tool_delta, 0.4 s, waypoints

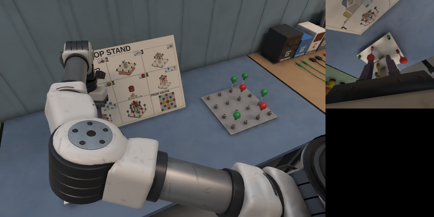R -235 499 423, -4 97 -26, 100 3 -5, 35. Base. Camera 636, -1 72 70, 100 2 0

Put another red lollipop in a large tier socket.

R548638473497509491503 B500500500
